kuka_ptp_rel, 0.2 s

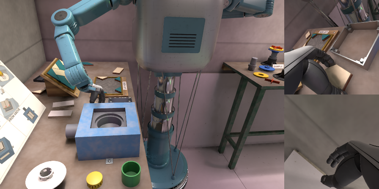R joints 43 82 -61 138 -143 63 -113, 369 -310 212, 0 0 -100, 100 -1 0, 32, tips 15 23 124, 24 70 125, 7 70 126. L joints -24 63 -120 86 -90 -89 142, -187 376 21, 0 0 -100, -92 39 0, 79, tips 15 0 124, 24 -94 126, 6 -93 125. Torso joints 439. Base. Camera -956 294 490, 87 -14 -47, -14 -99 5

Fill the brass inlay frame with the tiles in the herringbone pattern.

L: PTP_REL {A1 0.04, A2 -0.29, A3 0.13, A4 -0.44, A5 0.14, A6 0.17, A7 0.20}
L: GRIP(70.8)
L: SET_thumb({thumb_x 0.2, thumb_y -2.6, thumb_z 0.1})
L: SET_index({index_x -0.1, index_y 2.0, index_z 0.0})
L: SET_middle({middle_x 0.0, middle_y 2.5, middle_z 0.0})
